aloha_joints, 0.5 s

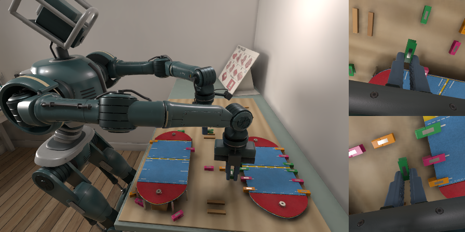R joints 95 16 -117 42 -67 77 117, 633 -205 39, 0 0 -100, 100 -9 0, 11. L joints 91 -2 -87 53 -91 93 -125, 549 -35 102, 1 0 -100, 1 -100 0, 11. Torso joints 330. Base. Camera 547 -679 494, -15 88 -45, 99 14 -7
[1.593, -0.035, -1.514, 0.924, -1.596, 1.628, -2.173, 0.10, 1.665, 0.279, -2.042, 0.726, -1.172, 1.352, 2.041, 0.10, 0.330, 0.000, 0.000, 0.000]

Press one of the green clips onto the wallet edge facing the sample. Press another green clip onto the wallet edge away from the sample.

[1.581, -0.004, -1.501, 1.429, -1.566, 1.644, -1.700, 0.00, 1.799, 0.388, -2.020, 1.120, -1.216, 1.350, 1.468, 0.00, 0.329, 0.000, 0.000, 0.000]
